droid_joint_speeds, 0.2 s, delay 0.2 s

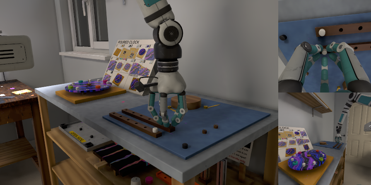R joints 29 44 110 0 26 -60, 485 -236 42, 0 0 -100, 86 50 0, 25, tips 0 -20 146, 19 -6 146, 12 16 147, -12 17 146, -19 -6 147. Torso joints 803. Base. Camera 19 -708 295, 59 77 -24, 79 -61 -4

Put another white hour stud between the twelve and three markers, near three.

[0.00, 0.01, -0.01, 0.00, 0.00, 0.00, 0.95, 0.000, 0.022, 0.000, -0.015, 0.009, 0.001, -0.014, -0.018, -0.001, 0.012, -0.015, 0.001, 0.014, 0.003, 0.002, 0.000, 0.000, 0.000, 0.00]
